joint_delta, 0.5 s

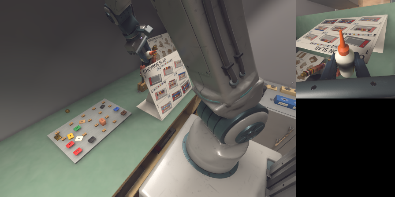R joints -54 32 -79 116 -3 52 -23, 436 -176 334, -14 -54 -83, -8 84 -54, 31. Torso joints 586. Base. Camera 82 300 562, 46 -63 -62, -80 -60 1

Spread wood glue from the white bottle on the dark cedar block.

R573610492451536374619496 B500500500
